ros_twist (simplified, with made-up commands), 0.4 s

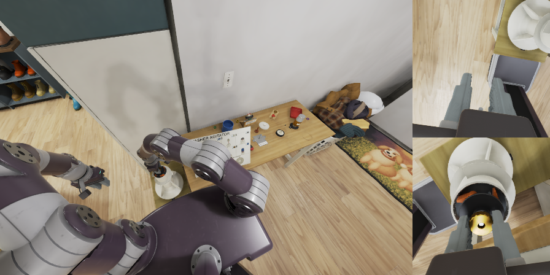R 423 129 139, 0 0 -100, 96 -29 0, 29. L 364 354 297, 0 0 -100, 0 -100 0, 26. Base. Camera 9 -24 951, 53 -21 -82, -37 -93 0

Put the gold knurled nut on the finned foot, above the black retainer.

right_twist: {linear: {x: -0.002, y: 0.002, z: 0.000}, angular: {x: 0.00, y: 0.00, z: -2.04}}
right_gripper: {position: 0.023}
left_twist: {linear: {x: 0.000, y: 0.000, z: 0.000}, angular: {x: 0.00, y: 0.00, z: 0.00}}
left_gripper: {position: 0.026}
cmd_vel: {linear: {x: 0.000, y: 0.000}, angular: {z: 0.000}}
